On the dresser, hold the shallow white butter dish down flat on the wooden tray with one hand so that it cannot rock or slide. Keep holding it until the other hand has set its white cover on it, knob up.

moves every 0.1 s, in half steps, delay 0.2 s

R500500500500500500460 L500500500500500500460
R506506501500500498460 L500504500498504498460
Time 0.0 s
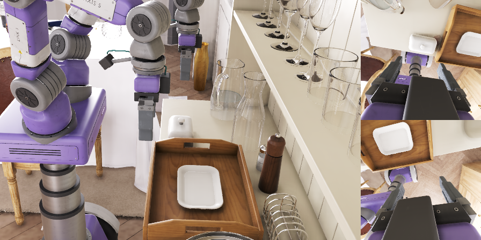C528 R488611447500600500500500400094e420541476 L511619550500600500500500400094e452545594

R514516501503500494460 L500510500498512496460
R526532503503502490460 L498520500495520491500
R542550504505502487460 L498532500493528487463
R551562508506502485460 L498540502492532485500
R555568508506500485460 L498544502492532485500
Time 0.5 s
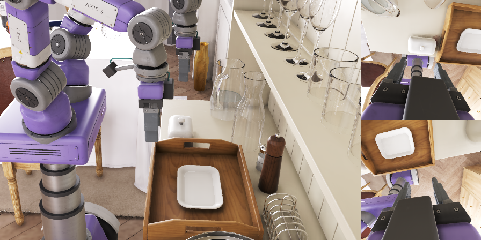C528 R494617448506600503499503400052e423542475 L511623550506600496486497401060e450544597

R557568508506500485463 L498544502492532485500
R558568506506502485500 L496544502494534485500
R558568506506502483500 L498544500494534485500
R558568506506502483500 L498544498492532485500
R555568508506502483500 L498546498492532485500
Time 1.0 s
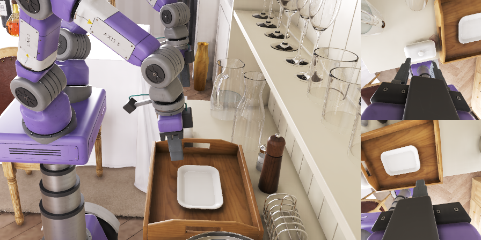C528 R509635450520598508499508400000e434547471 L510635551517598486456495410052e449544602

R555570508506502483500 L498544498492534485500
R550572505506502483500 L500544496492534485500
R544572505506502485500 L501542494492532485500
R532566503506500485500 L501538492494530485500
R520558502506500485500 L503532494493528487500
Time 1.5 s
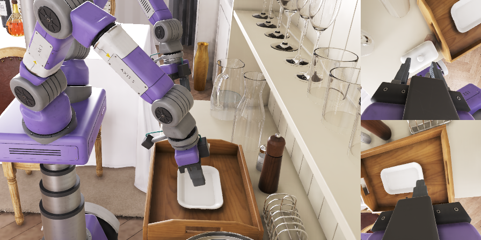C528 R523654452534593513499514401000e446556465 L510647550524593473430496428052e452546606

R508544501503502488500 L503522494495522489500
R504528502503502492500 L502514498497514494500
R502512502 L500508498498508498500
hold
hold
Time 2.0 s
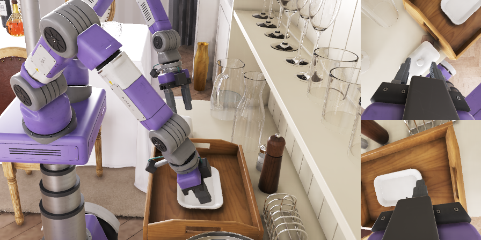C528 R525664452542589516499517402000e448562459 L510653548525590465419500442052e456549608

R500502500
R500508500 L500506500
R500514500 L502514496
R500516500 L503524492
R500516500 L505528490
R500516500 L505528492
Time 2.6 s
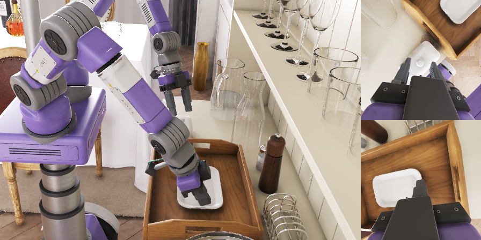C528 R525667452542589516500517402000e449563458 L511655548525590465419500442052e458550607

R500514500 L505524494500500498460
R500512500 L502516496500500500460
R500516500 L500510496500500500460
L502506498
hold
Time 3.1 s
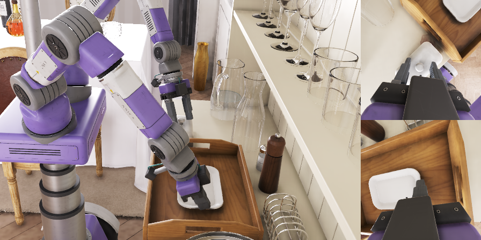C528 R525669452543589516500517402000e449564457 L511660546525590465419500442052e462552603

L502500498500500500462
hold
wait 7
L504500498
hold
L502500498
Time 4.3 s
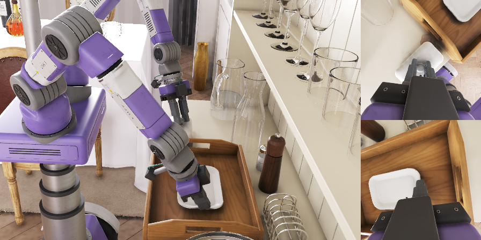C528 R525669452543589516500517402000e449564457 L512661546526590465419500442023e462552603

hold
hold
L502486500
L502468504
L499438510
L499416508
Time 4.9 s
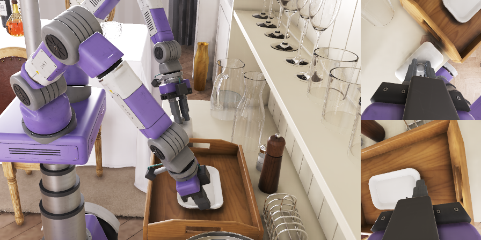C528 R525669452543589516500517402000e449564457 L512658547526590465419500442023e460551604

L505412487
L513424455
L518456424
R498516500 L523486402
L525502394
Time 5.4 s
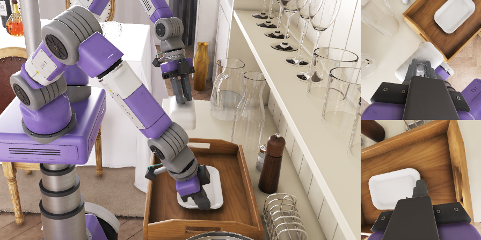C528 R525669452543589515500517402000e449564457 L513639539526590465419500442023e454547606

L528502392
L525502394
L525504394
L525506396
L523510396
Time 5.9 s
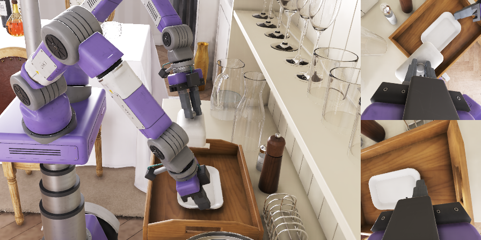C528 R525669452543589516500517402000e449564457 L520640512525590465419500442023e464554585

L519520395
L515532401
L509544414
L505546432
L503536454
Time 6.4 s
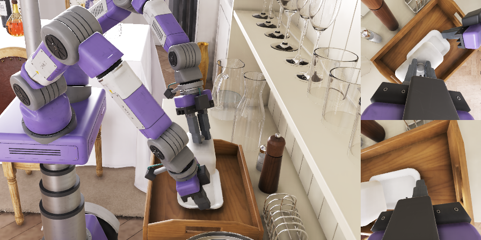C528 R525669452543589516500517402000e449564457 L524647486525590465419500442023e470567564

L503522474
L501510488
hold
hold
hold
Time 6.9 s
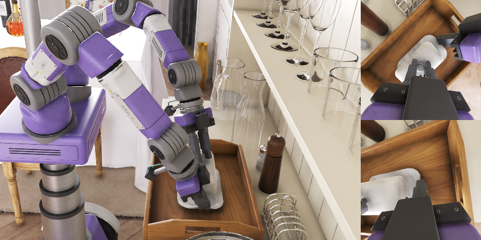C528 R525669452543589516500517402000e449564457 L524652479526590465419500442023e470573558

L503502492
L502506484
L501512476
L503516474
L502520482
L501520490
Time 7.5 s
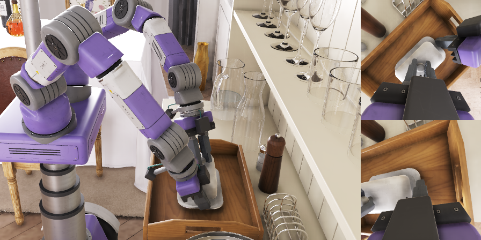C528 R525669452543589516500517402000e449564457 L524655475526590465419500442023e470577554

L502516496
L502510498
hold
hold
L502500498
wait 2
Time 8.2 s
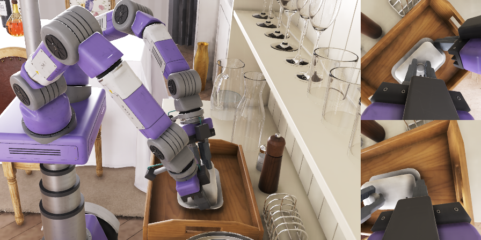C528 R525669452543589516500517402000e449564457 L524657474526590464419500442023e471579553

hold
L500502498500500500520
hold
hold
L502502500
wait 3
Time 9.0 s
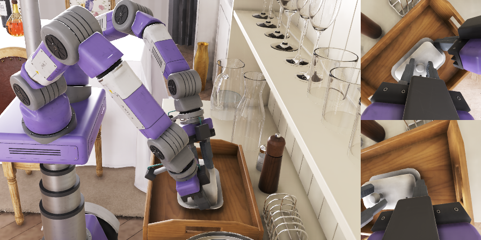C528 R525669452543589516500517402000e449564457 L524657474526590464419500442043e471579553

L500496500
L498488504500500500533
L491468509
L486446515
R498504498 L482430520
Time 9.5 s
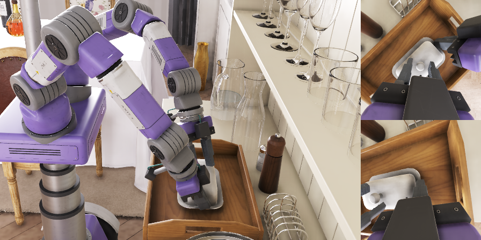C528 R525669452543589516500517402000e449564457 L523654475526590464419500442043e470576554

R498488496 L479426524
R491454489 L475426526
R482418484500500500540 L471428527
R466406476500500500540 L473438523
R455410467500500500540 L480454518
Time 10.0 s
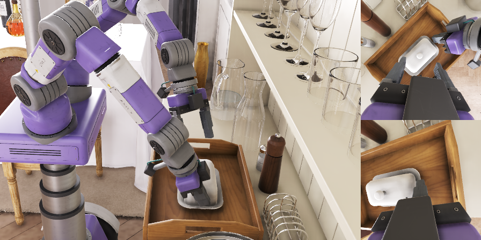C528 R524660450542589516499518402000e445559459 L517635481526590464419500442076e464562563

R457426467500500500540 L489476509
R466444476500500500540 L496490504
R481468488500498500538
R493488493
hold
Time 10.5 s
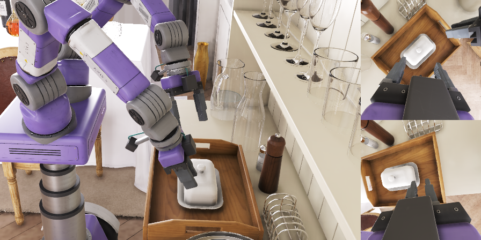C528 R514642444543589516500517401038e433550464 L514628484526590464419500442076e461557567

hold
hold
hold
hold
hold
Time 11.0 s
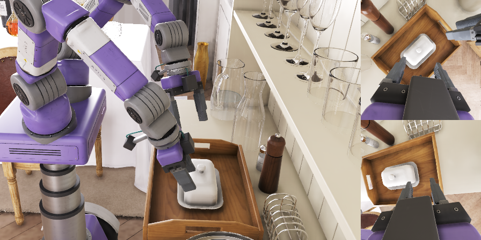C528 R514642443543589516500517402047e433550464 L514628484526590464419500442076e461558566

hold
hold
hold
hold
hold
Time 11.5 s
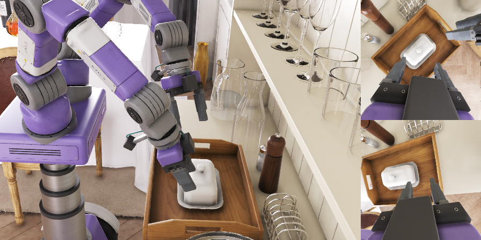C528 R514642443543589516500517402047e433550464 L514628484526590464419500442076e461558566

done
